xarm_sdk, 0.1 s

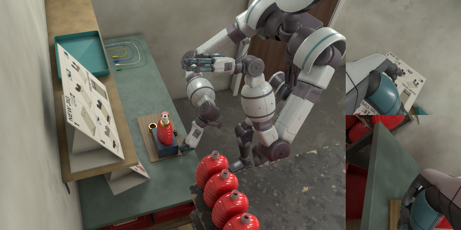R 672 50 835, 36 -38 -85, 73 68 1, 0, tips 24 44 133, 27 71 135, 9 55 84. L 633 24 1384, 61 -78 -14, -77 -54 -35, 119, tips 21 14 152, 30 -130 154, 6 -130 154. Base. Camera 1239 911 2188, -34 -59 -73, -88 48 3
right.set_servo_cartesian([672.0, 49.9, 834.7, 179.5, 31.7, 132.9])
right.set_gripper_position(0)
right.move_thumb(23.8, 44.0, 133.0)
right.move_index(27.1, 70.9, 135.3)
right.move_middle(8.9, 54.8, 83.9)
left.set_servo_cartesian([633.3, 23.9, 1383.7, -112.3, -68.0, -120.9])
left.set_gripper_position(850)
left.move_thumb(21.4, 13.5, 151.9)
left.move_index(29.9, -129.6, 153.6)
left.move_middle(5.8, -130.1, 154.5)
base.move(0.0, 0.0, 0.0)

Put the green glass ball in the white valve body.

right.set_servo_cartesian([674.1, 47.6, 869.7, 179.5, 31.7, 133.3])
right.set_gripper_position(2)
right.move_thumb(24.0, 45.8, 132.4)
right.move_index(28.0, 68.6, 134.0)
right.move_middle(8.9, 55.0, 84.3)
left.set_servo_cartesian([633.2, 24.0, 1383.7, -112.3, -68.0, -120.9])
base.move(0.2, 0.0, 0.0)
